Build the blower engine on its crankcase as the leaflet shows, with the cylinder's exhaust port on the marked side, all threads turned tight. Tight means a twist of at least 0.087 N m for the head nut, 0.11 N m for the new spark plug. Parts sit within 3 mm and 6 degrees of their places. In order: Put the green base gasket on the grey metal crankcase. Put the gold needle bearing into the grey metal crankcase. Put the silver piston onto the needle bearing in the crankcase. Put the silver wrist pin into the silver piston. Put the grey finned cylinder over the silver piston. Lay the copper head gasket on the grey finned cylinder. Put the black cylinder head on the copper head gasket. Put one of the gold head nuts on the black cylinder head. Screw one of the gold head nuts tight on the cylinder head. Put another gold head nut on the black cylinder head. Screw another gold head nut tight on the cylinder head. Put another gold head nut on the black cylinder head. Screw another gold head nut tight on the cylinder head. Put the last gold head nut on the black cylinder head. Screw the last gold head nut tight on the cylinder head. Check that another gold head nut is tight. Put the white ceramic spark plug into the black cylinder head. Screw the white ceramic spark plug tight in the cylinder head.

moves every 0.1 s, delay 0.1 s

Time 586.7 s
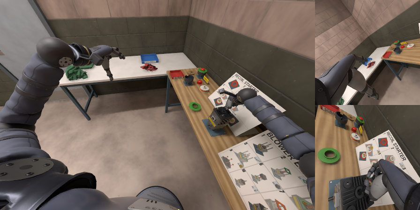C546 R616633369500600500549500587002t519534607i519556608m506545569r490542561l478541556e617585268 L453560365517588544469547417096t515513623i524394624m506394626r490460566l478461560e382579294

Rt498499499i502503500
Rt493500500i506500500
Rt490501500i508498499
Rt491502500i507497500
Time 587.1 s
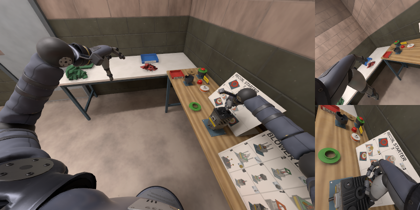C546 R615633369500600500549500587005t516532606i522559608m506545569r490542561l478541556e617585268 L453560365517588544469547417096t515513623i524394624m506394626r490460566l478461560e382579293

Rt496503500i503496499
Rt501506499i498494499
Rt505508498i496492497
Rt506506499i496493498
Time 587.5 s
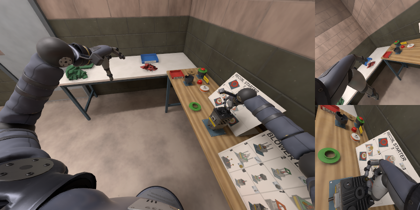C546 R616633369500600500549500587000t510536606i526554607m506545569r490542561l478541556e617585268 L453560365517588544469547417096t515513623i524394624m506394626r490460566l478461560e382579293

Ri497495498
hold
Rt506505497i496496497
hold
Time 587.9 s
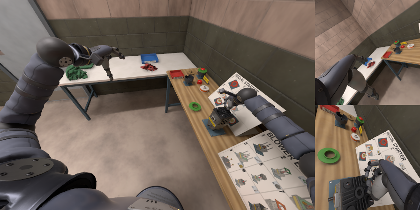C546 R616633370500600500549500587000t512536607i525554608m506545569r490542561l478541556e617585268 L453560365517588544469547417096t515513623i524394624m506394626r490460566l478461560e382579294

Rt507505497i496496497
Ri497495497
Rt506506497
Ri499495497
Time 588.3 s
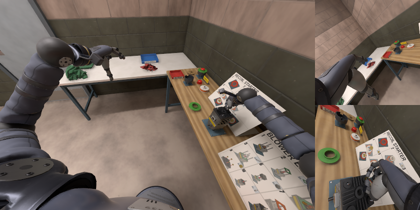C546 R616633369500600500549500587000t516535607i520555608m506545569r490542561l478541556e617585268 L453560365517588544469547417096t515513623i524394624m506394626r490460566l478461560e382579294

Rt503500499i499501499
Rt502499499i499503500
Rt502498499i499505500
Rt499498499i500504500
